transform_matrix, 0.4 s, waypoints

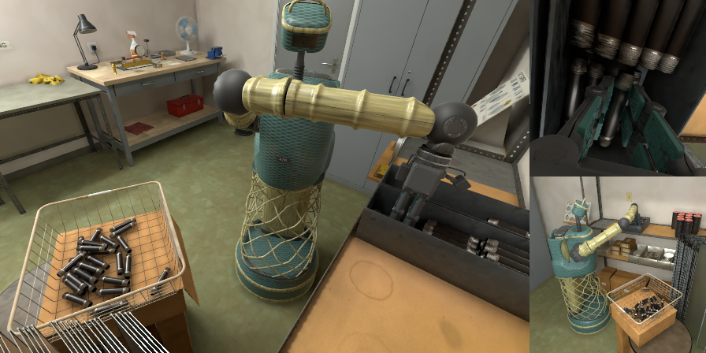R 647 356 1171, 23 -9 -97, 91 -34 24, 21. Base. Camera 1150 143 1587, -79 -18 -58, -26 96 6
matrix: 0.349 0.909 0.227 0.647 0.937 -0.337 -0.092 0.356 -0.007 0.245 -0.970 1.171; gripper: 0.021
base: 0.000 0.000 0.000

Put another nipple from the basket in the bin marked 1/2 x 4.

matrix: 0.350 0.907 0.233 0.654 0.937 -0.337 -0.095 0.353 -0.008 0.252 -0.968 1.154; gripper: 0.000
